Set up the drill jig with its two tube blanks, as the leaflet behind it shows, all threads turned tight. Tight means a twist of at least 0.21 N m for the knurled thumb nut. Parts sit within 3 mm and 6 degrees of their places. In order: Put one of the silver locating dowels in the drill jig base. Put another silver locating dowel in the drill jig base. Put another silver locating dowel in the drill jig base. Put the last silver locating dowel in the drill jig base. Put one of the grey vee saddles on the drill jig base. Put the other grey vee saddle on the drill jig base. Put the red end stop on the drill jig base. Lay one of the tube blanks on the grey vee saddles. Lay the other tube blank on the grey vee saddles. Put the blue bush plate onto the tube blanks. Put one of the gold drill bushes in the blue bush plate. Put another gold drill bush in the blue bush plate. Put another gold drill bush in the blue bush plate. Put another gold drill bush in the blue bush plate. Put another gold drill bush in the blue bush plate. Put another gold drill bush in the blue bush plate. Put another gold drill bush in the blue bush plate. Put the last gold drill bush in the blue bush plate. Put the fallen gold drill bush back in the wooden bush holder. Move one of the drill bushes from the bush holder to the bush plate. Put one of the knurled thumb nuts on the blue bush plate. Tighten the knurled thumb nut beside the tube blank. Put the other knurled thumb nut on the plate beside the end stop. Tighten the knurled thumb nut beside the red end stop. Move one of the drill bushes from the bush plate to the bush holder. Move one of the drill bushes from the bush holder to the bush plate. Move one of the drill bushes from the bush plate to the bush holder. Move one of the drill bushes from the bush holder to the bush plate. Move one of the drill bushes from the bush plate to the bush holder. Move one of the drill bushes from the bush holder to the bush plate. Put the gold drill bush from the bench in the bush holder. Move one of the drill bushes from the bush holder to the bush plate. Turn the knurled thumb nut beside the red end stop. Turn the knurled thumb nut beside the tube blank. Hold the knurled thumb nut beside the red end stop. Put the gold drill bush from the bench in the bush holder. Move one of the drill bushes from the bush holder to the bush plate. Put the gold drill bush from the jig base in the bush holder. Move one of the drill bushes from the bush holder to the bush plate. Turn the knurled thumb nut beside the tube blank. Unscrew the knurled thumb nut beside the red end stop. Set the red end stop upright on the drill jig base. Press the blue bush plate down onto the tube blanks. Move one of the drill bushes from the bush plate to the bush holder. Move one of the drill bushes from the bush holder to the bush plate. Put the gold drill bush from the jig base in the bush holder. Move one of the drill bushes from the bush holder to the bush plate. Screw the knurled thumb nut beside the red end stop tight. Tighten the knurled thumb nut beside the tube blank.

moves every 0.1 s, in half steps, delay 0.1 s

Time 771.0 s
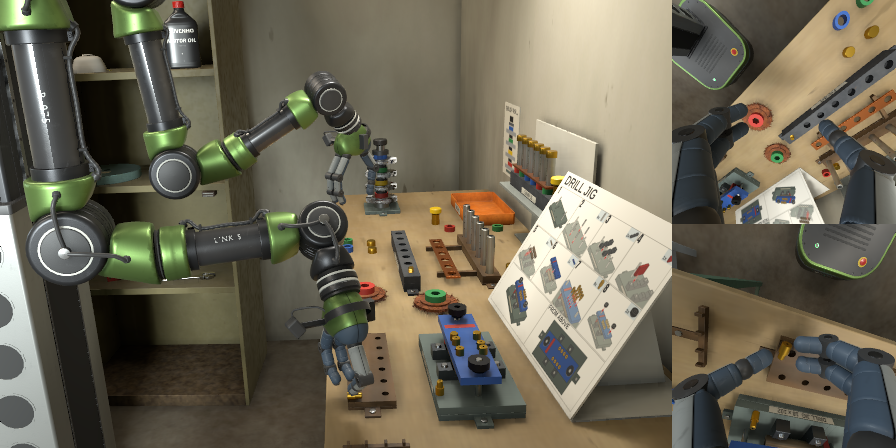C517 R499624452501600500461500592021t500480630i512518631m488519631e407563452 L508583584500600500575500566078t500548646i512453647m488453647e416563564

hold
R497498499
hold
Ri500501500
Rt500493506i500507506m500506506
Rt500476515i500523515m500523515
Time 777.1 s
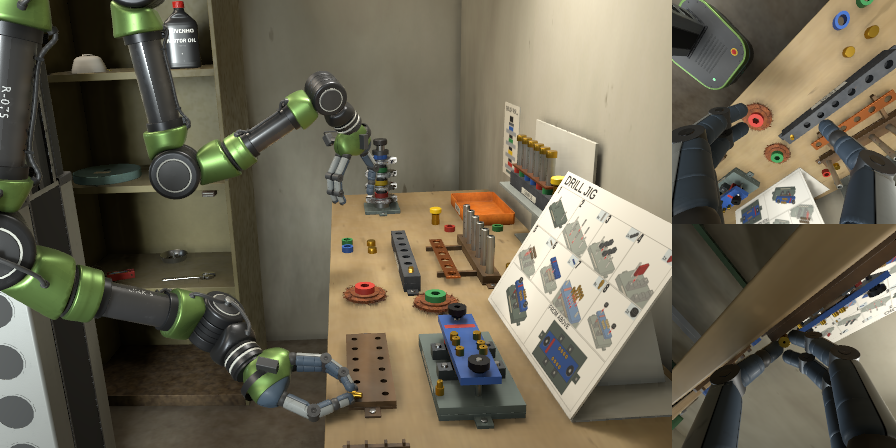C517 R498627452597519485523446581001t500491645i512513648m488505645e387559437 L508583584500600500575500566078t500548646i512453647m488453647e416563564

hold
hold
R498488501i500490497
R498478501t500506498i500490496m500499500
R497478499i500489496
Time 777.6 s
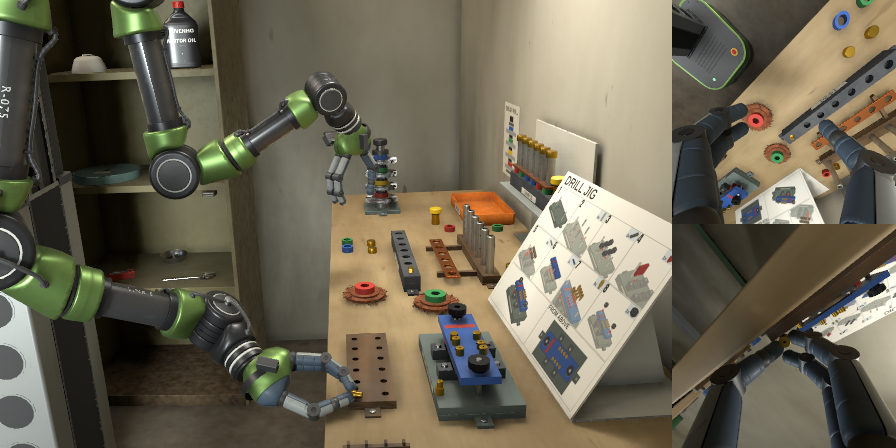C517 R498626452597519485523446581001t500491645i512513648m488505645e387559437 L508583584500600500575500566078t500548646i512453647m488453647e416563564

R497484499
hold
hold
hold
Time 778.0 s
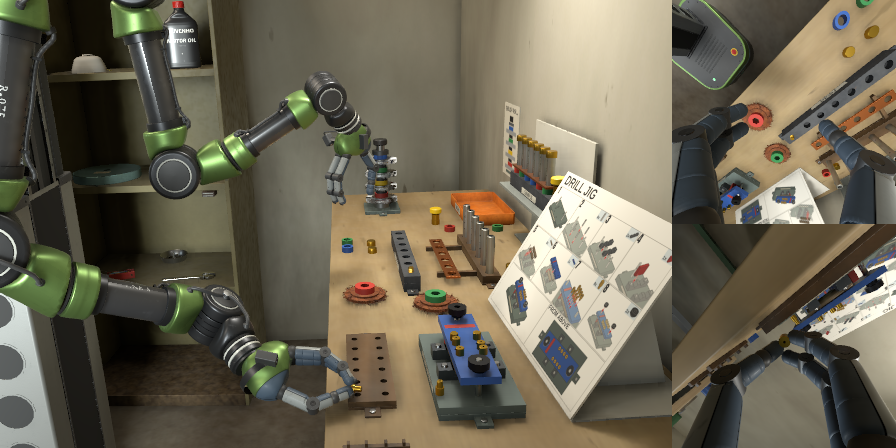C517 R498624452597519485523446581000t500491646i512513648m488504645e386558437 L508583584500600500575500566078t500548646i512453647m488453647e416563564

R498498501
Rt500505498m500503500
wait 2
Rm500503500
hold
Rm500503500
hold
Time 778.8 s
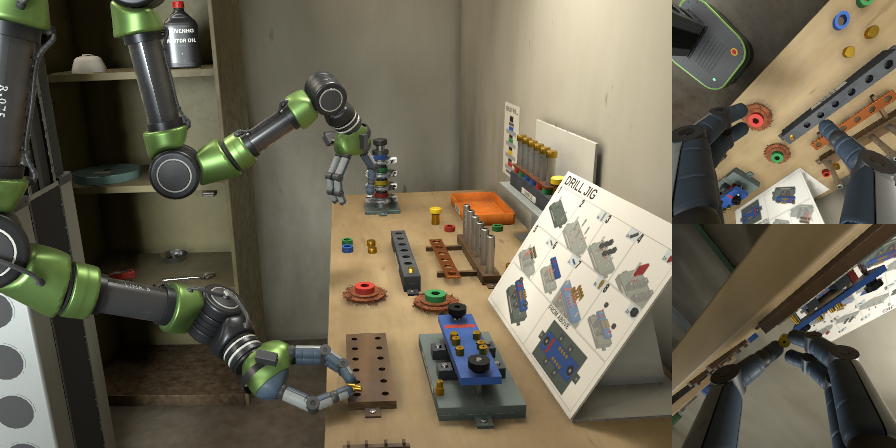C517 R498624452597519485523446581002t500491646i512513648m488508645e386558437 L508583584500600500575500566078t500548646i512453647m488453647e416563564

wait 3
Rm500503500
hold
Rm500503500
Rm500504501
Rm500504501
Rm500504501
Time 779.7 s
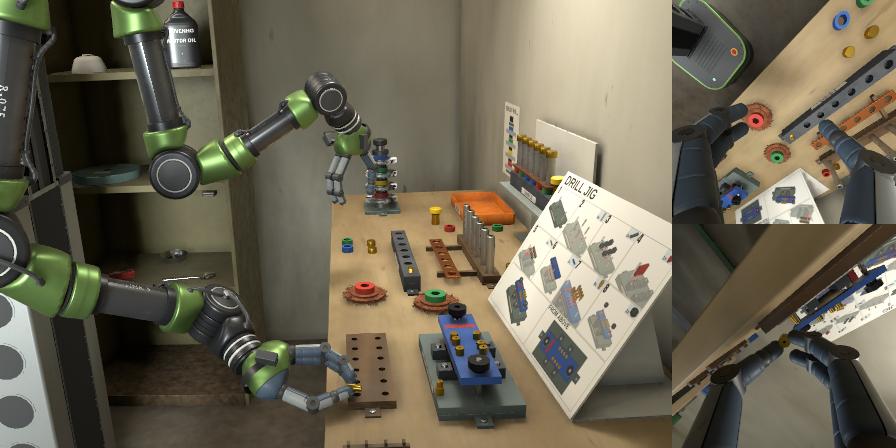C517 R498624452597519485523446581005t500491646i512513648m488513645e386558437 L508583584500600500575500566078t500548646i512453647m488453647e416563564

Rm500504500
hold
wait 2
Rm500505501
hold
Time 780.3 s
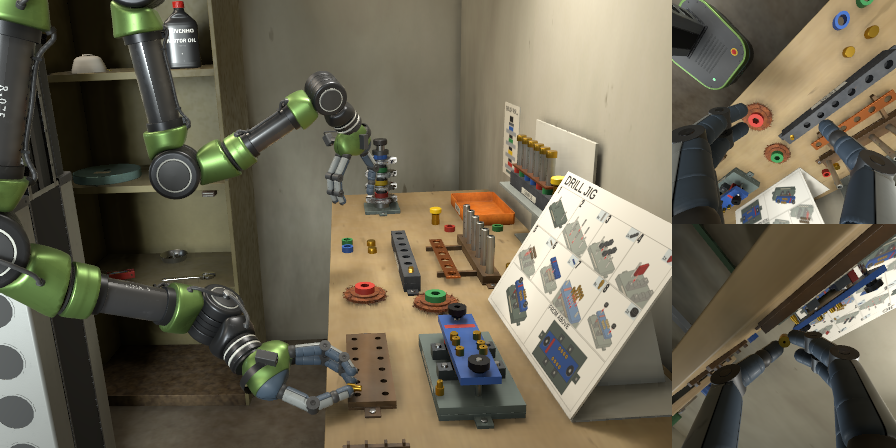C517 R498624452597519485523446581008t500491646i512513648m488518646e386558437 L508583584500600500575500566078t500548646i512453647m488453647e416563564

Rm500505501
Rm500504500
Rm500504500
Rm500504500
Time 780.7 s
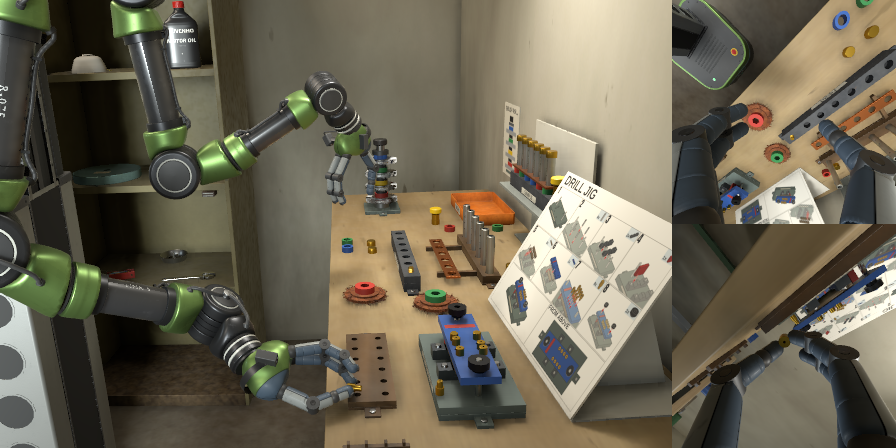C517 R498624452597519485523446581011t500491646i512513648m488524647e386558437 L508583584500600500575500566078t500548646i512453647m488453647e416563564

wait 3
Rm500504500
hold
Rm500504500
Rm500503500
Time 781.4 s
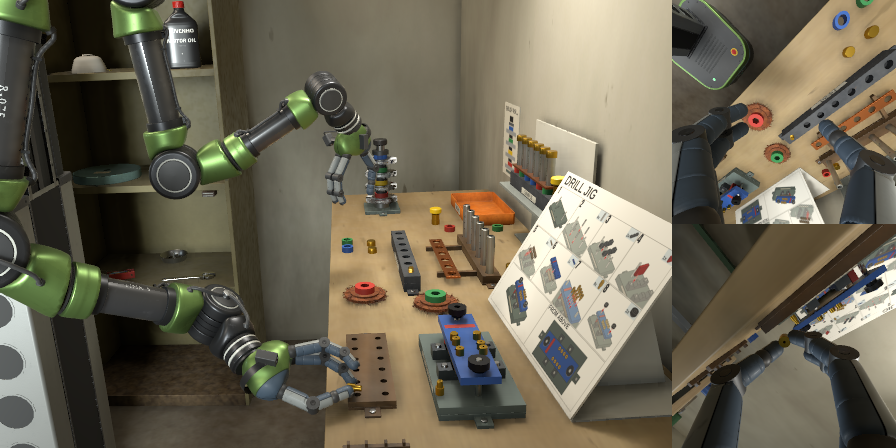C517 R498624452597519485523446581013t500491646i512513648m488530647e386558437 L508583584500600500575500566078t500548646i512453647m488453647e416563564

hold
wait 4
R500484500502490508500
R504468500503480516500
R516454501505466529500
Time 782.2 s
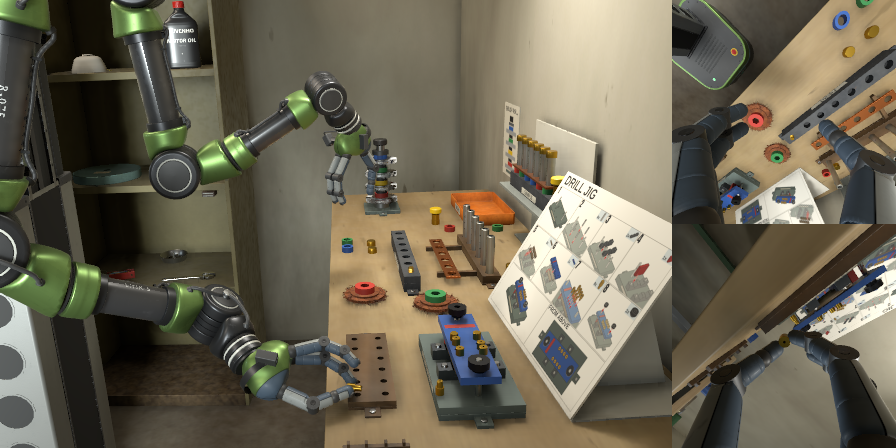C517 R498624452597519486523446581015t500491646i512513648m488533647e385558436 L508583584500600500575500566078t500548646i512453647m488453647e416563564

R526446503504454536500
R539444508502446541500
R549446510498440543500
R557450513493436545500
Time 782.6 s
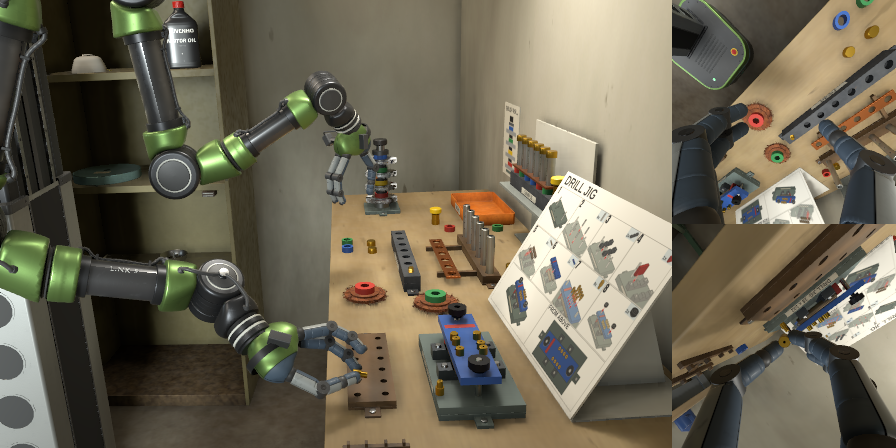C517 R502617453593537506516447583015t500491646i512513648m488533647e376556442 L508583584500600500575500566078t500548646i512453647m488453647e416563564

R567454515489432547500
R574458520484428550500
R577464523480426551500
R578468525476424551500
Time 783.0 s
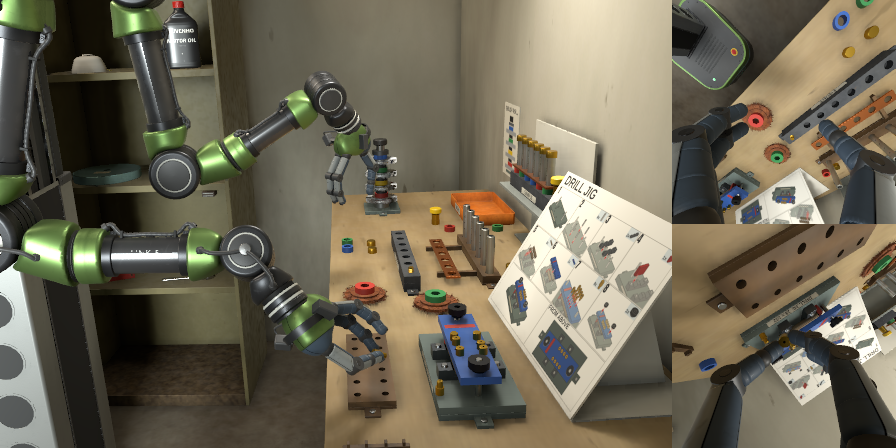C517 R511611456575558532500452588015t500491646i512513648m488533647e384559452 L508583585500600500575500566078t500548646i512453647m488453647e416563564

R578470525473424550500
R579474527469426548500
R580476529463426544500
R581480531459428539500
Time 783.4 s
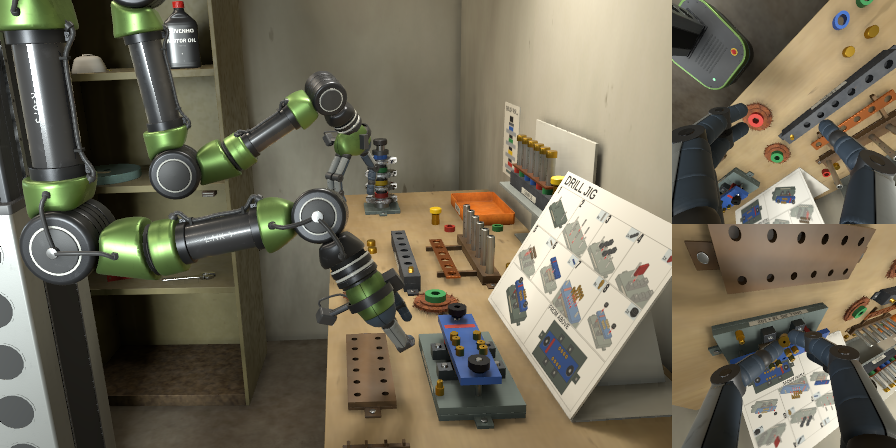C517 R523607460540579546476461589015t500491646i512513648m488533647e410563452 L508583584500600500575500566078t500548646i512453647m488453647e416563564

R581482531455428537500
R581484531454428533500
R580488533451428527500
R578492534448428522500
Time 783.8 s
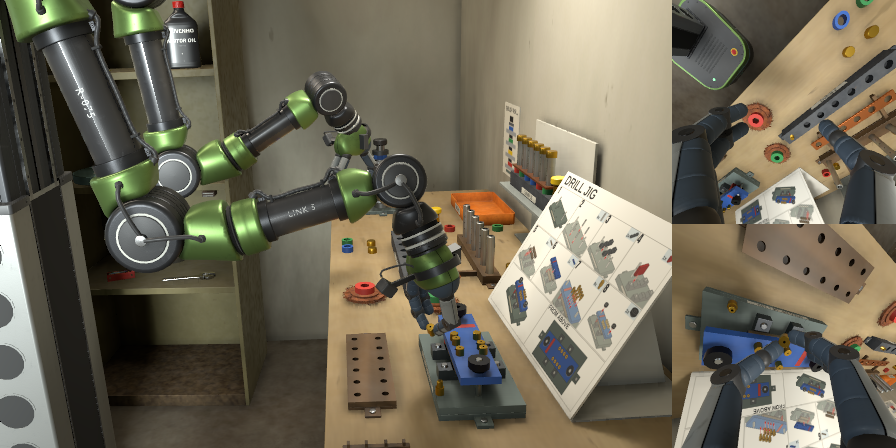C517 R535605464506593535450472582015t500491646i512513648m488533647e437559454 L508583584500600500575500566078t500548646i512453647m488453647e416563564

R575498533449430518500
R569502529451434512500
R558508526455442508500
R545514521464454504500
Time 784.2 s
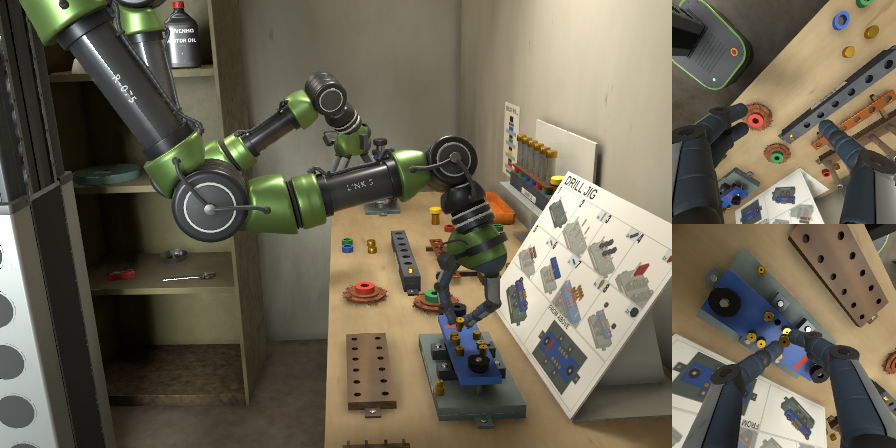C517 R547605468486599508424485564015t500491646i512513648m488533647e456552460 L508583584500600500575500566078t500548646i512453647m488453647e416563564

R527520514474466501500
R513522509484478499500
R504516503
hold
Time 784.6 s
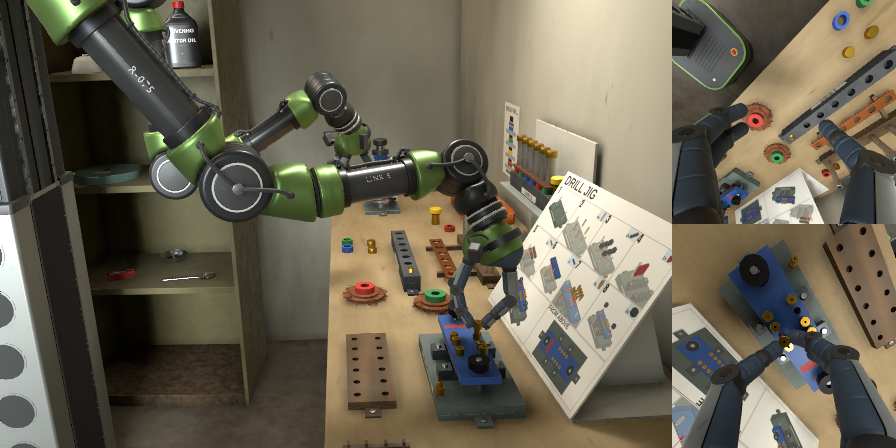C517 R553608471485598488412492548015t500491646i512513648m488533647e462547465 L508584585500600500575500566078t500548646i512453647m488453647e416563564

hold
hold
hold
R499510498
R499520498
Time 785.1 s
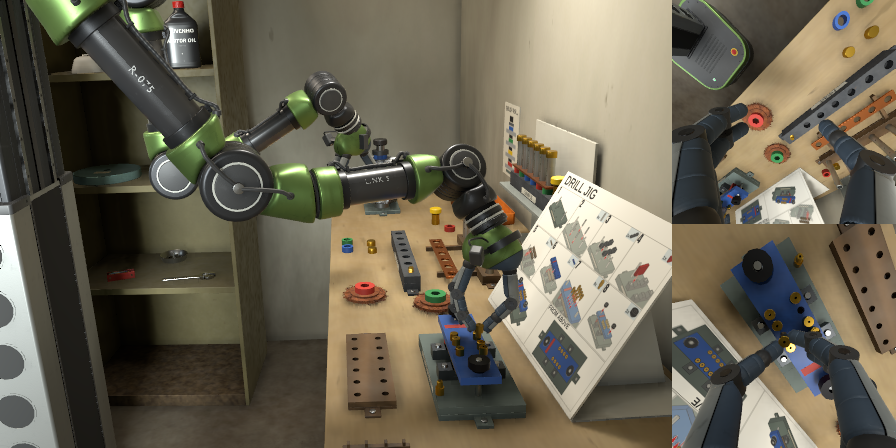C517 R553609471486598486411494546015t500491646i512513648m488533647e461547465 L508584585500600500575500566078t500548646i512453647m488453647e416563564

R501520497
R501514497
R500506500499502494500
R496504500498502486500
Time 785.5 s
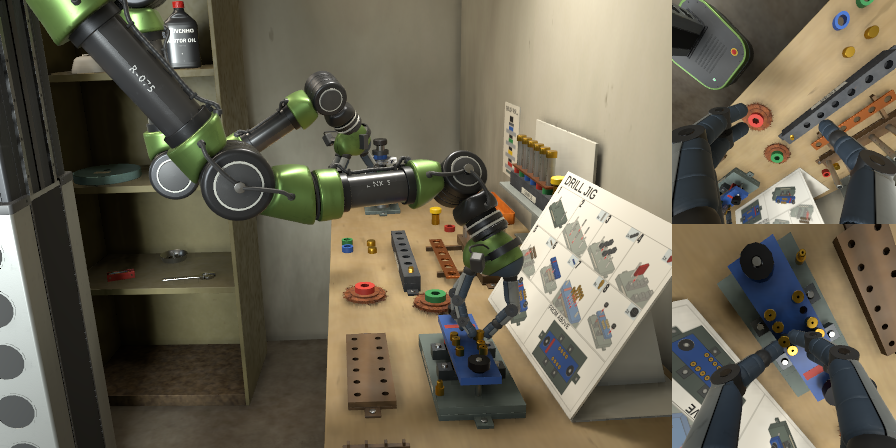C517 R553612471486598486411494546015t500491646i512513648m488533647e462547465 L508583585500600500575500566078t500548646i512453647m488453647e416563564

R492502502496500482500
R491502500496500482500
hold
hold
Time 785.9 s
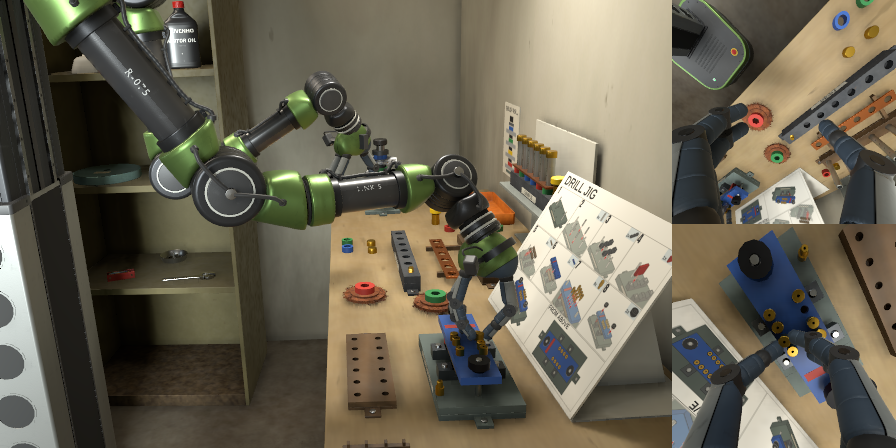C517 R553613471493598484411501546015t500491646i512513648m488533647e458550465 L508583585500600500575500566078t500548646i512453647m488453647e416563564

hold
hold
Rt500497499i500503500
hold
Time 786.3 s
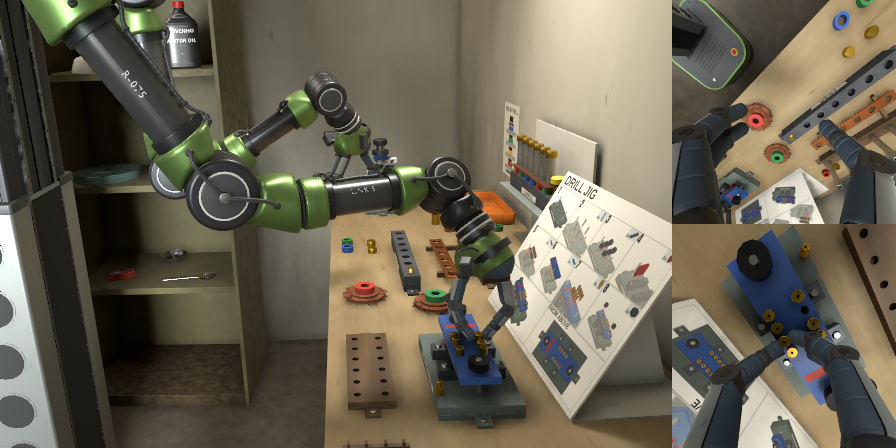C517 R553613471495599484412503546015t500491646i512513648m488533647e457550465 L508584585500600500575500566078t500548646i512453647m488453647e416563564

Rt500497499
R497498499t500496500i500503500
Rt500497501i500501500
Rt500499501
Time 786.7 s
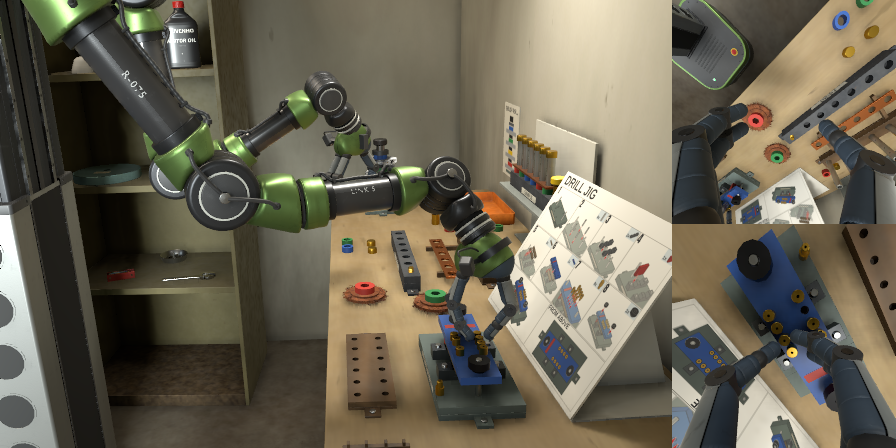C517 R553613471495599484412503546021t500486645i512516648m488533647e457550465 L508583585500600500575500566078t500548646i512453647m488453647e416563564

hold
Ri500501499
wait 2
R497486499
R497472499
R497460499
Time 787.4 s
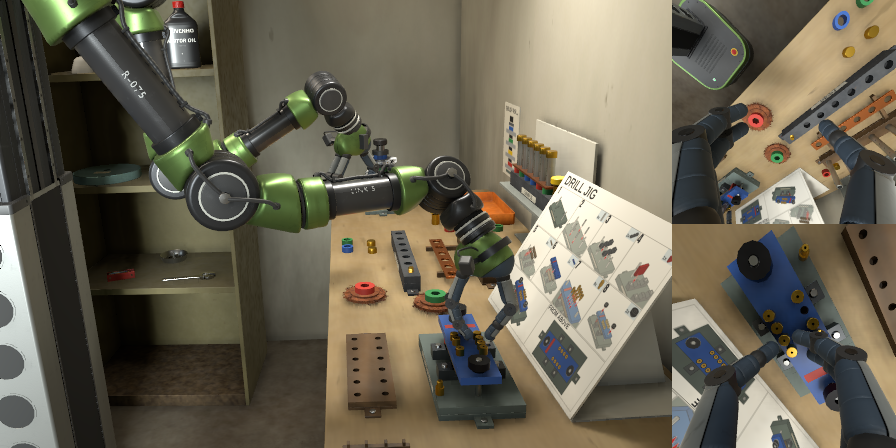C517 R553613471495599484411503546022t500486646i512517647m488533647e456550465 L508583585500600500575500566078t500548646i512453647m488453647e416563564

R497458499
R498466501
hold
hold
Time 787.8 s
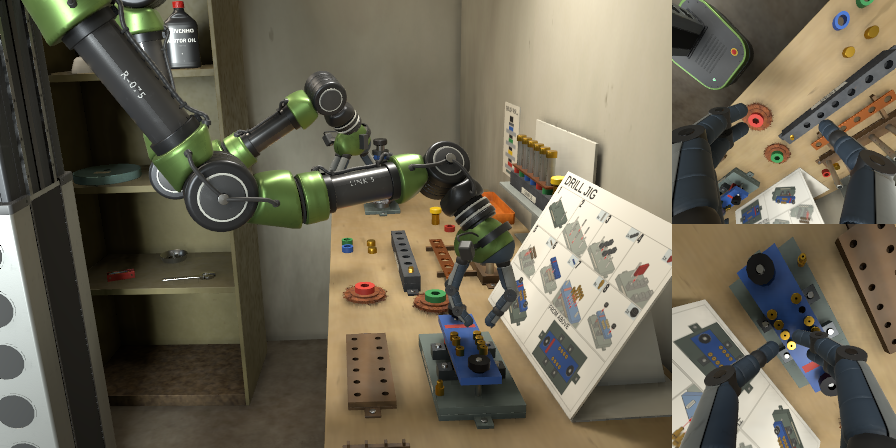C517 R553606471495599484411503546022t500486646i512517647m488533647e456551465 L508583585500600500575500566078t500548646i512453647m488453647e416563564

hold
hold
R482498484508504489500t500490500i500505500m500490500
R459500469519510480500t500485500i500510500m500495500
R428504446531518463500
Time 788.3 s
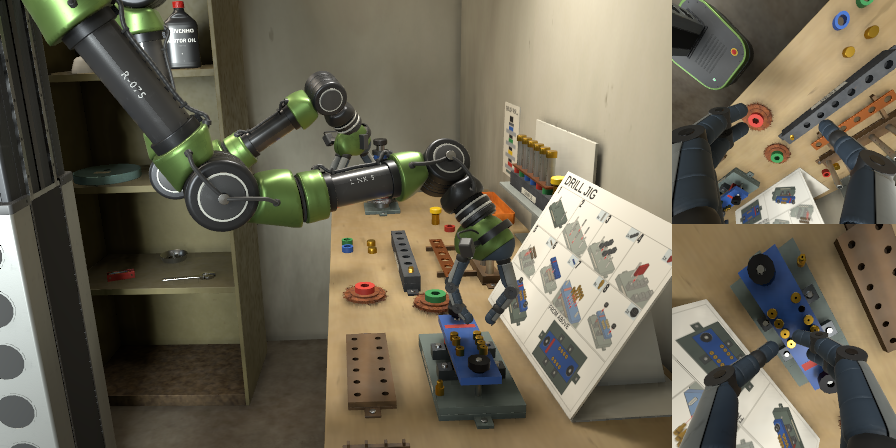C517 R553606471496599484412504547024t500484646i512518647m488531647e456551465 L508584585500600500575500566078t500548646i512453647m488453647e416563564

R407506429539526451500
R391508419543530442500
R387512414545530437500
R393520418540530435500
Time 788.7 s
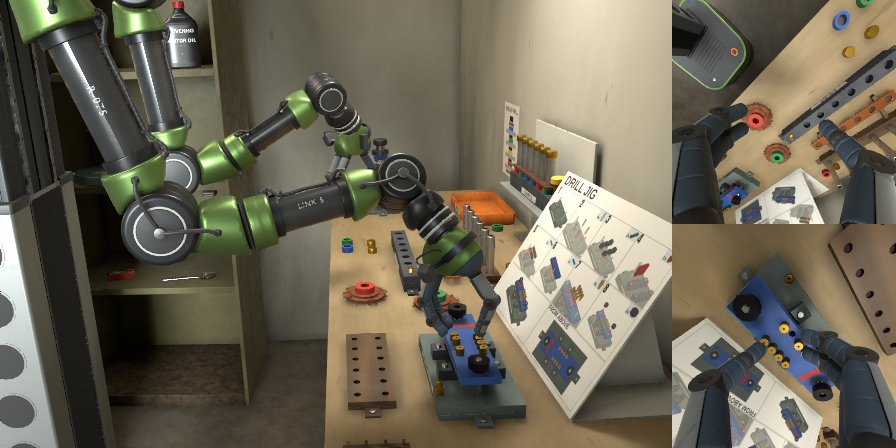C517 R543607464513599499418512556039t500471646i512527647m488528647e432561456 L508584585500600500575500566078t500548646i512453647m488453647e416563564

R407530424536528436500
R435542442528526443500
R464550462523520451500
R491548485516512468500
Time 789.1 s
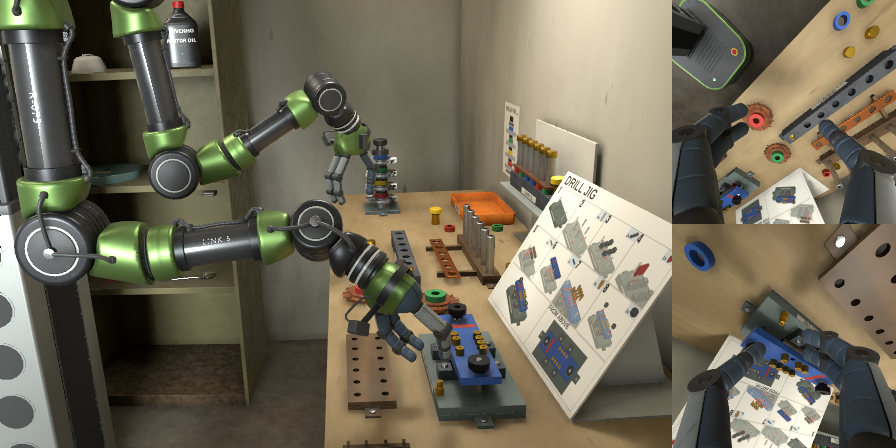C517 R527611450550585515436525573040t500471646i512527647m488528647e402563452 L508583584500600500575500566078t500548646i512453647m488453647e416563564

R505542497
R510526502
hold
hold
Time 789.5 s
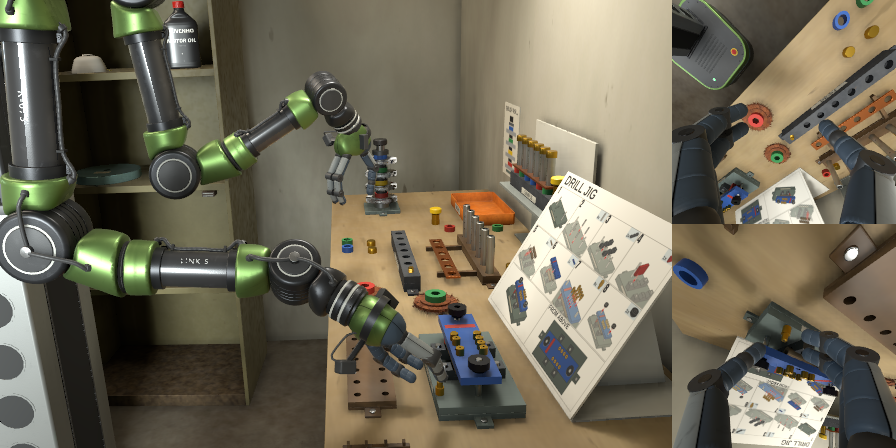C517 R527617449562577517444528578040t500471646i512527647m488528647e398562452 L508584584500600500575500566078t500548646i512453647m488453647e416563564

R498500501
hold
hold
Rt500505500m500497500
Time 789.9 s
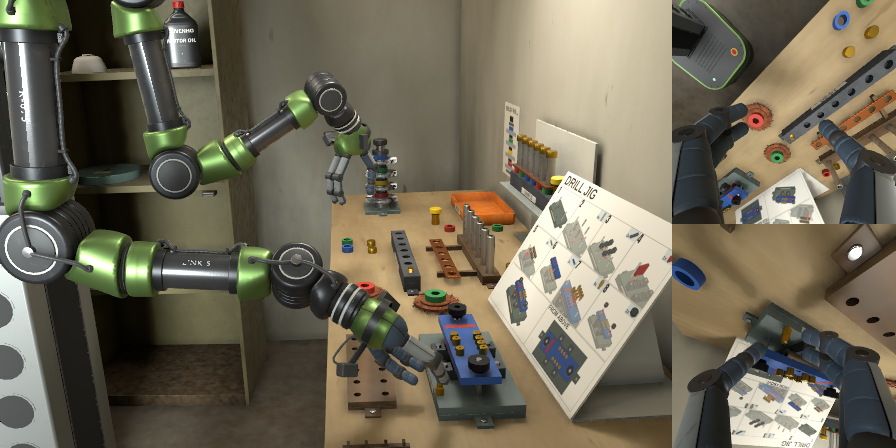C517 R528618449562577517444528578040t500471646i512527647m488528647e399562452 L508583584500600500575500566078t500548646i512453647m488453647e416563564

Rt500504501m500497501
Rt500504501
Rt500504500m500497500
Rt500506500m500496500
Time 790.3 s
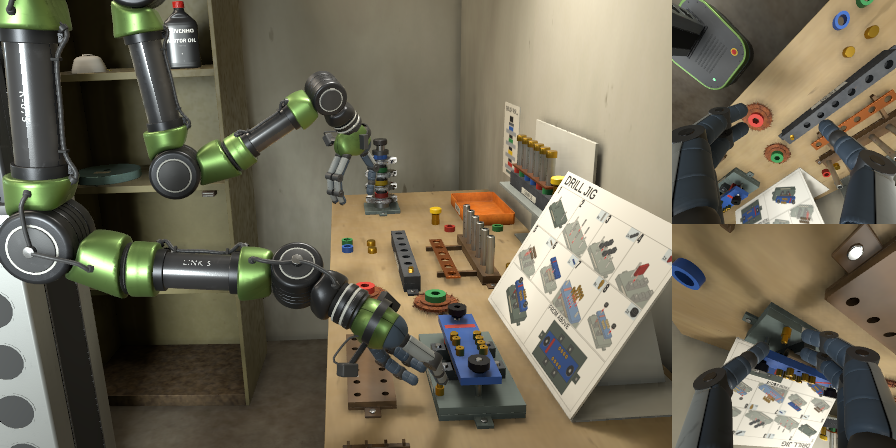C517 R528618449562577517444528578034t500475647i512527647m488525648e399562452 L508583584500600500575500566078t500548646i512453647m488453647e416563564

Rt500506500m500496500
Rt500506500m500496500
Rt500504499m500495499
Rt500503499m500495499
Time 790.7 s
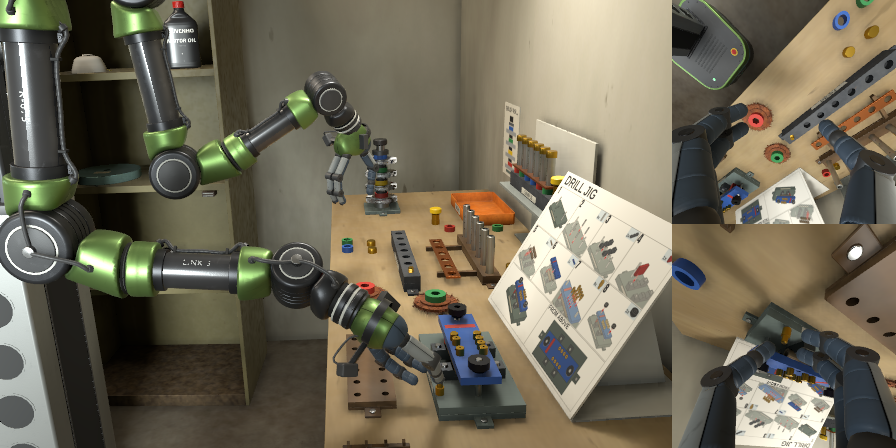C517 R528618449562577517444528578025t500482646i512527647m488521647e399562452 L508583584500600500575500566078t500548646i512453647m488453647e416563564

hold
hold
R503504501
R505510502499500498500
R510514502
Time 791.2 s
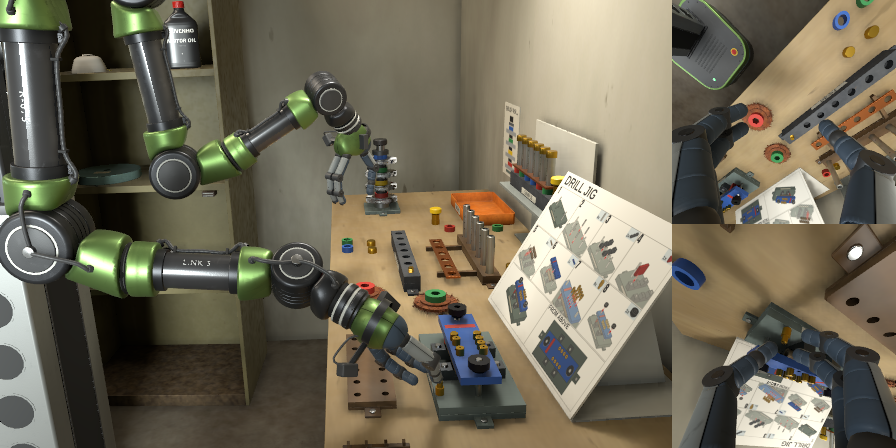C517 R528618449562577517444528578021t500484646i512527647m488517647e399562452 L508583584500600500575500566078t500548646i512453647m488453647e416563564

R510516502
R510518502
R510516502
R508514503
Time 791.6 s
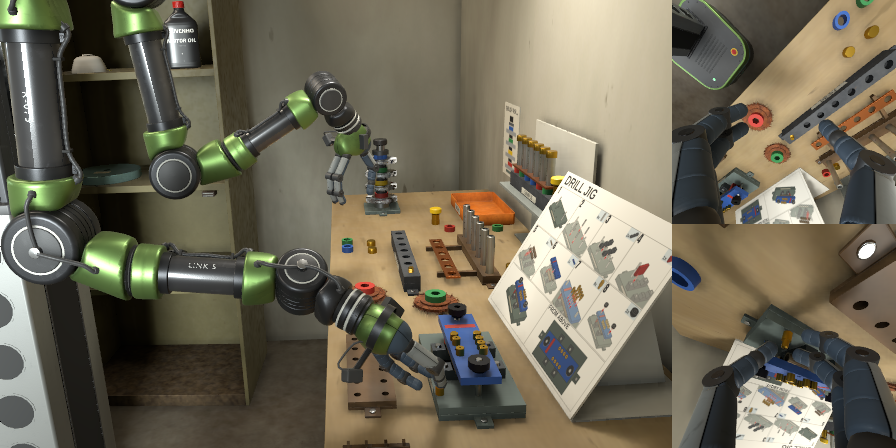C517 R530620449562576517444528578021t500484646i512527647m488516647e401563452 L508583584500600500575500566078t500548646i512453647m488453647e416563564

R507510501
R504508503
hold
hold
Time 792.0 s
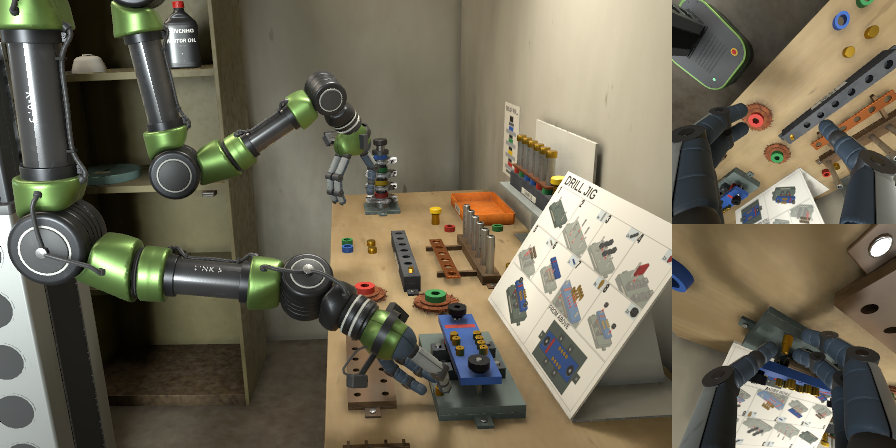C517 R531623449563576517444529578021t500484646i512527647m488516647e403563452 L508583584500600500575500566078t500548646i512453647m488453647e416563564

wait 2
Rt500504500m500496499
hold
Rt500504500m500496500
Rm500497500
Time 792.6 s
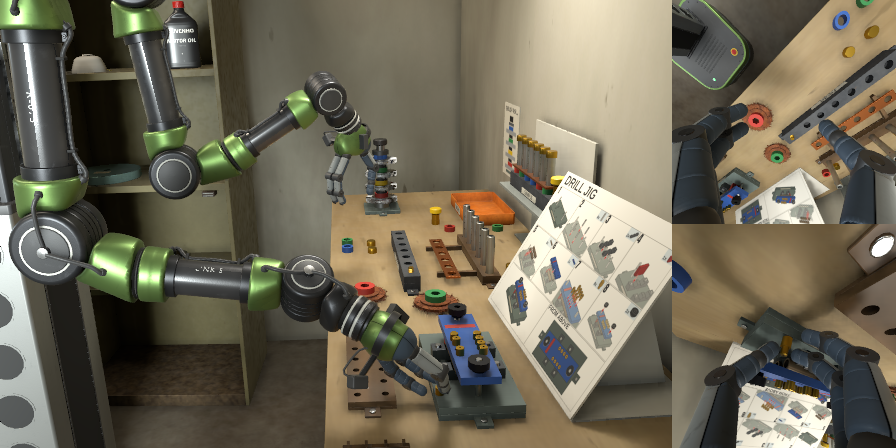C517 R531623449562576517444529578018t500486646i512527647m488515646e403563452 L508583584500600500575500566078t500548646i512453647m488453647e416563564

Rm500496500
Rm500496499
Rm500495499
Rm500495499
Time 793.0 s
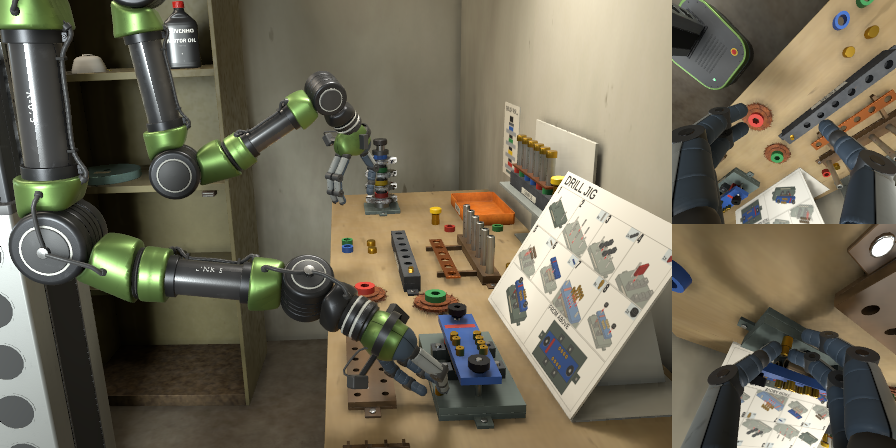C517 R531623449562576517444529578013t500489646i512527647m488510646e403563452 L508583584500600500575500566078t500548646i512453647m488453647e416563564

Rt500501500m500495498
Rt500502500m500494498
Rt500503499
Rt500504498m500494497
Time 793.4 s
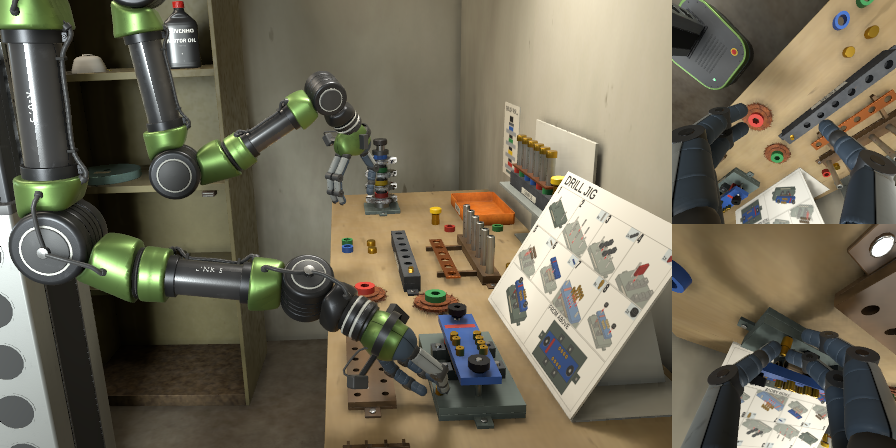C517 R531623449562576517444529578012t500488646i512527647m488508646e403563452 L508583584500600500575500566078t500548646i512453647m488453647e416563564

Rt500505498
hold
hold
R495494498
R492488497
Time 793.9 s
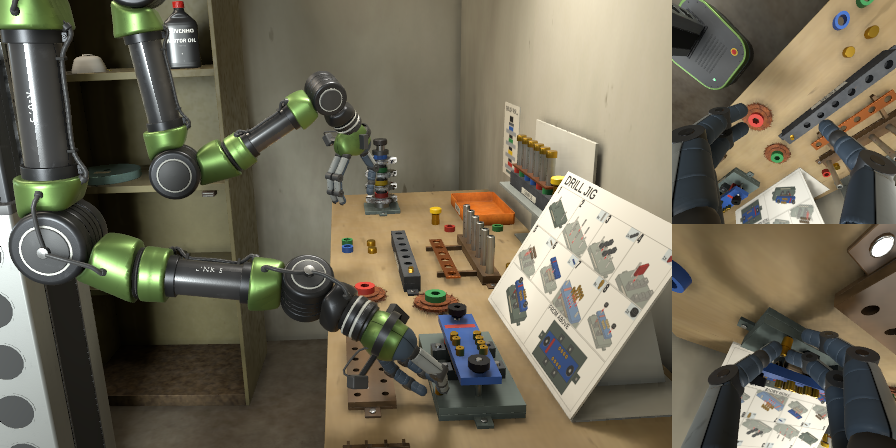C517 R531623449562576517444529578011t500489646i512527647m488508645e403563452 L508583584500600500575500566078t500548646i512453647m488453647e416563564

R488484497
R486484498
R488488499
hold
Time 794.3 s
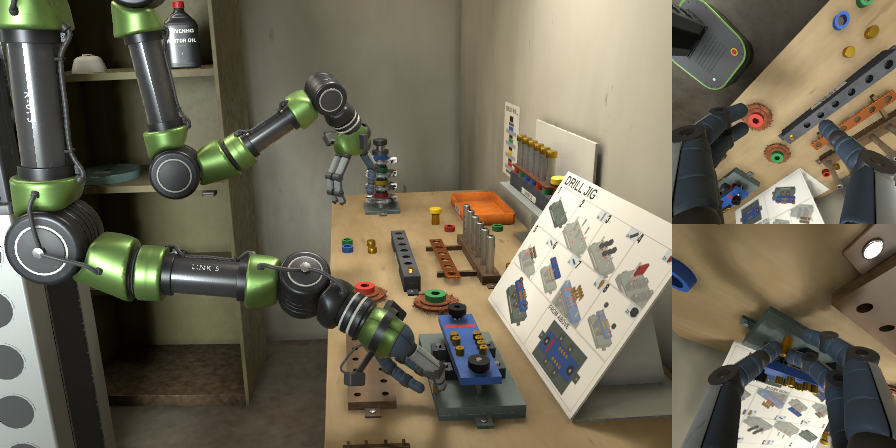C517 R530621449562576517444529578011t500489646i512527647m488508645e401563452 L508583584500600500575500566078t500548646i512453647m488453647e416563564

hold
hold
R484494494499502507500
R469486490496502515500
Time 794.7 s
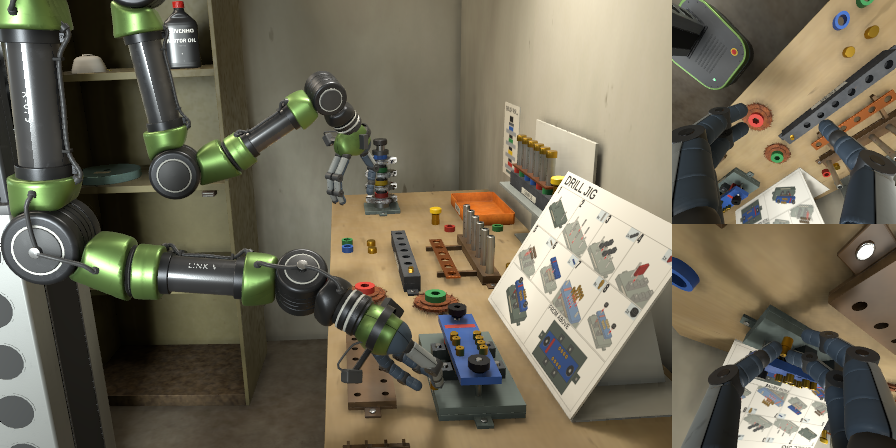C517 R529620449562576517444528578011t500489646i512527647m488508645e400563452 L508583584500600500575500566078t500548646i512453647m488453647e416563564

R456482487491504537500
R450480493486504560500
R450480502483504577500
R449482509483502585500
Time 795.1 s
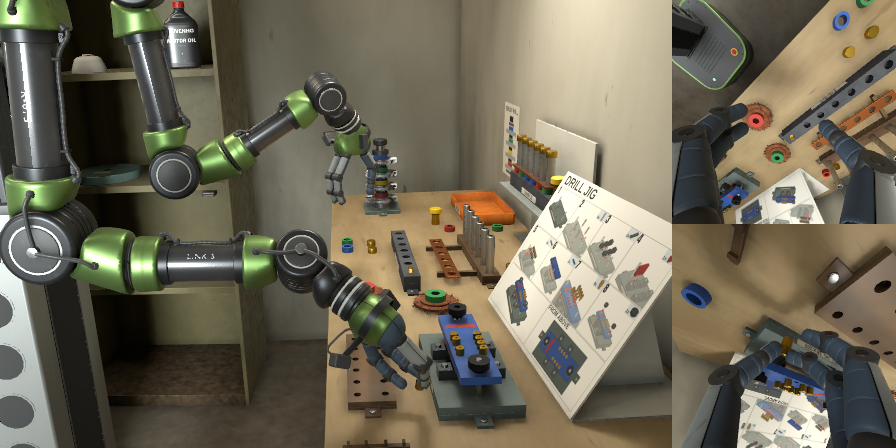C517 R523618447547588511442521578011t500489646i512527647m488508645e400562452 L508583584500600500575500566078t500548646i512453647m488453647e416563564

R449484513483504590500
R448488516483504590500
R446492517484504592500
R447498518485504591500
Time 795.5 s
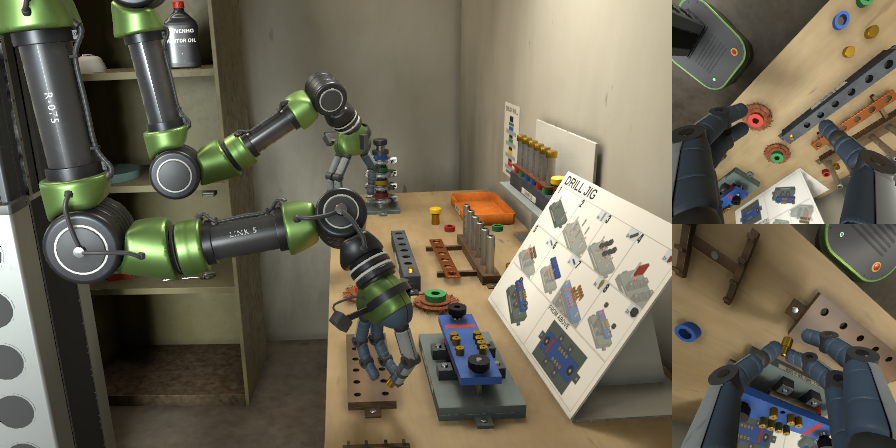C517 R514617449503600502438500579011t500489646i512527647m488508645e413563453 L508584584500600500575500566078t500548646i512453647m488453647e416563564

R450506517486506588500
R458514518486506584500
R468522513487506575500
R480526509490504564500
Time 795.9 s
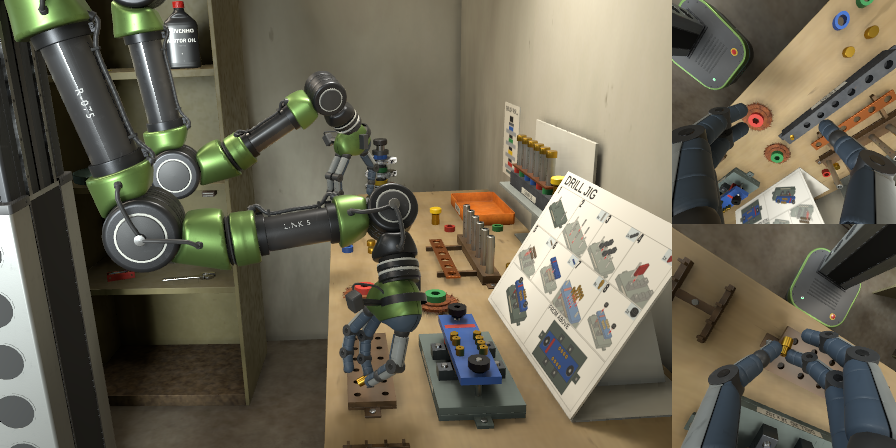C517 R506619451458591496445478581011t500489646i512527647m488508645e432561455 L508583584500600500575500566078t500548646i512453647m488453647e416563564

R489528505494502547500
R495526503497502530500
R496520500
hold
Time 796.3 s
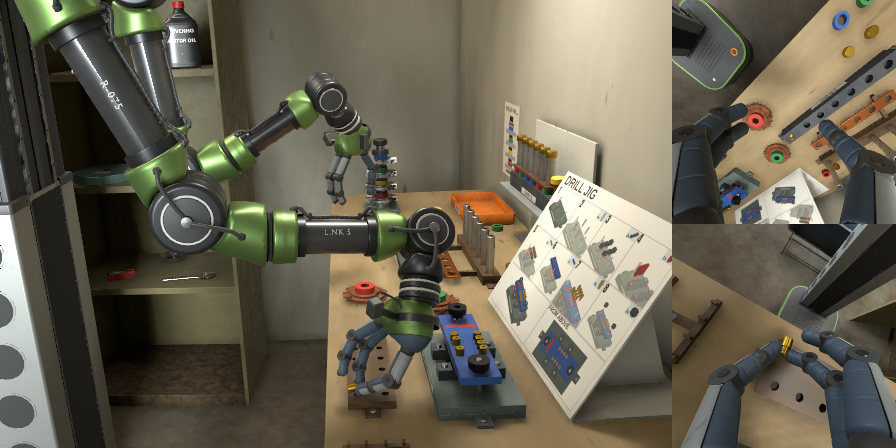C517 R504623452436577494454468582011t500489646i512527647m488508645e446556458 L508584585500600500575500566078t500548646i512453647m488453647e416563564

R497504499498500501500
hold
hold
hold
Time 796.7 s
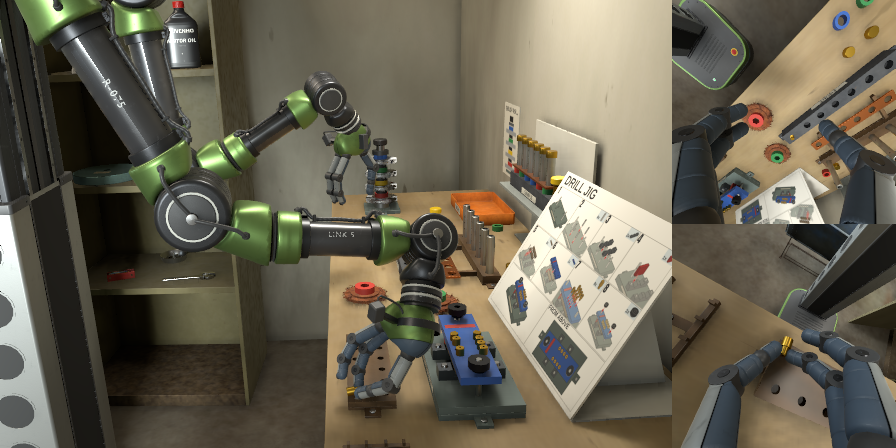C517 R504624452435576494454468583011t500489646i512527647m488508645e448555458 L508583584500600500575500566078t500548646i512453647m488453647e416563564

R498502501
R498504501
R498506501
R499506498
R499506498
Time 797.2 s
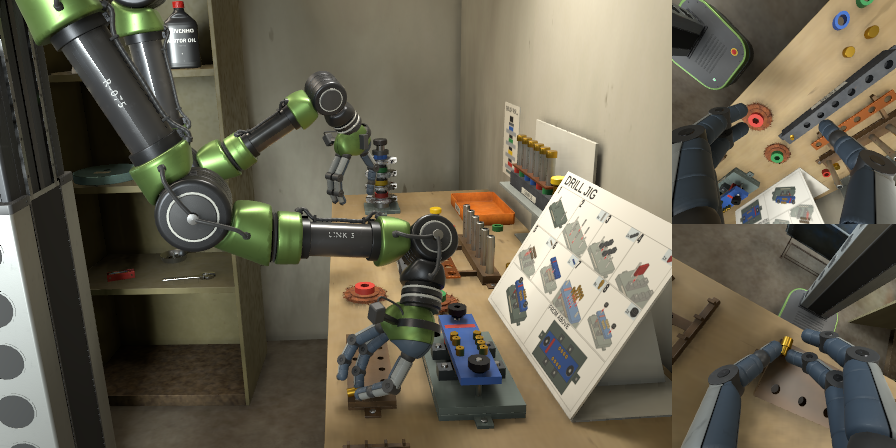C517 R504624452435576493454468583011t500489646i512527647m488508645e449555458 L508583584500600500575500566078t500548646i512453647m488453647e416563564

hold
hold
R498500501
hold
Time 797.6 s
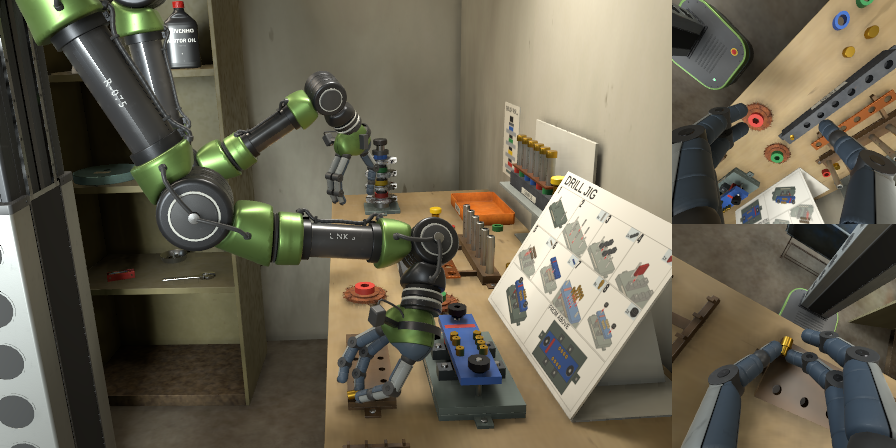C517 R504625452435576494454468583011t500489646i512527647m488508645e449555458 L508583584500600500575500566078t500548646i512453647m488453647e416563564

hold
hold
Rt500497499m500503500
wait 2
Rt500497500m500503500
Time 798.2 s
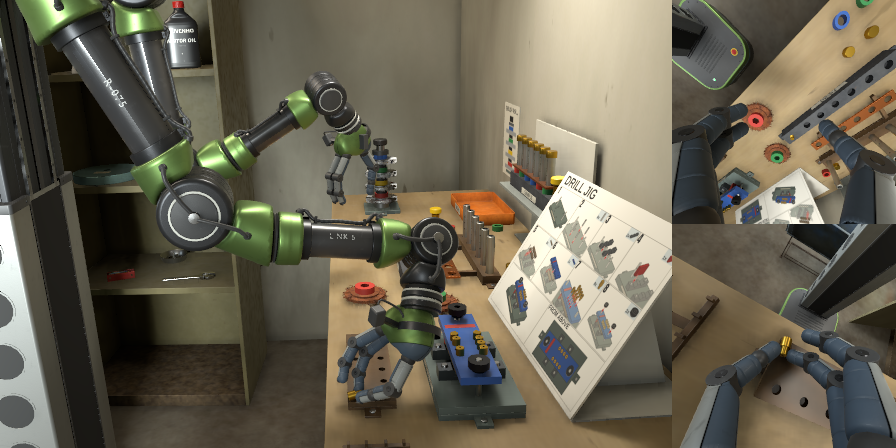C517 R504625452435576494454468583014t500487645i512527647m488510645e449555458 L508583584500600500575500566078t500548646i512453647m488453647e416563564

Rt500495501m500503500
Rt500495501m500504501
Rm500504501
hold
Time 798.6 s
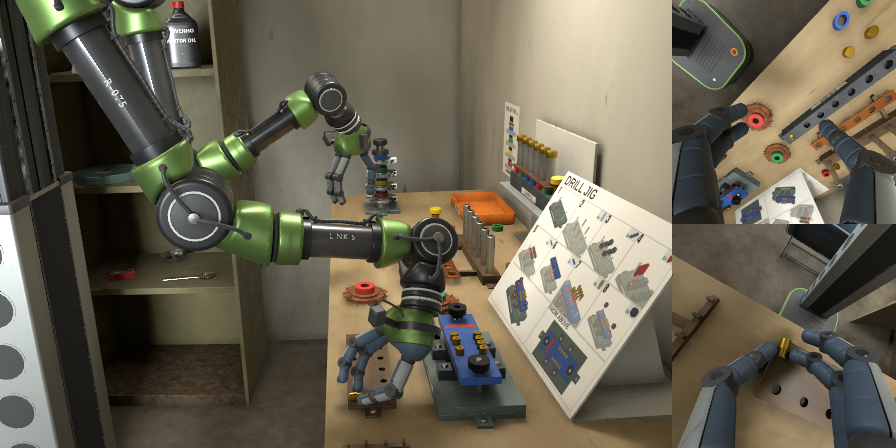C517 R504625452435576494454468583020t500483645i512527647m488513645e449555458 L508583584500600500575500566078t500548646i512453647m488453647e416563564

hold
R500492500
R504484498
R506476499
R506472499
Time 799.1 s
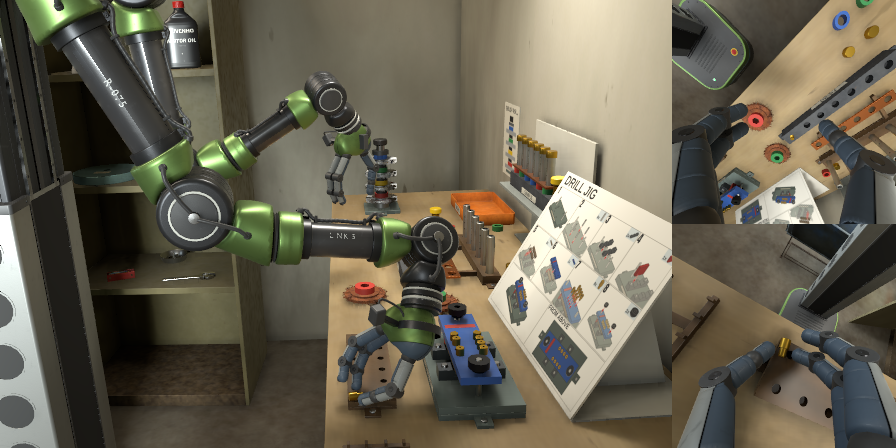C517 R504625452435576493454468583023t500481646i512527647m488516646e449555458 L508583584500600500575500566078t500548646i512453647m488453647e416563564

R506472499
R506472499
hold
hold
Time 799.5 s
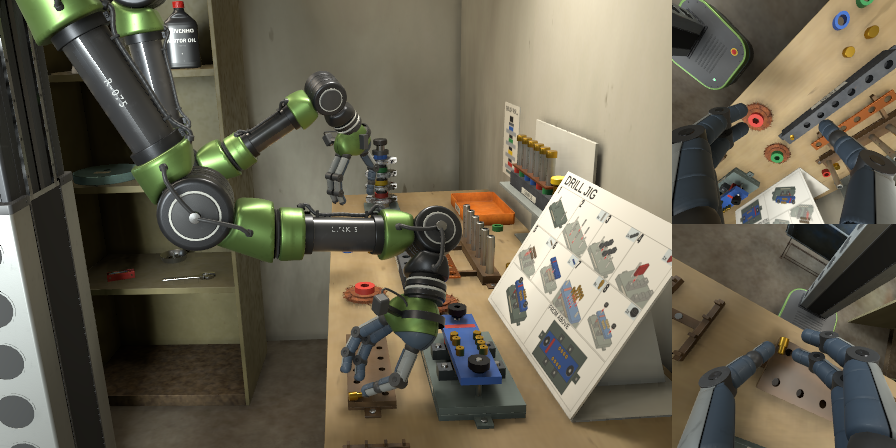C517 R505621452435576494454468583023t500481646i512527647m488516646e449555458 L508583584500600500575500566078t500548646i512453647m488453647e416563564

R500494500
hold
hold
hold
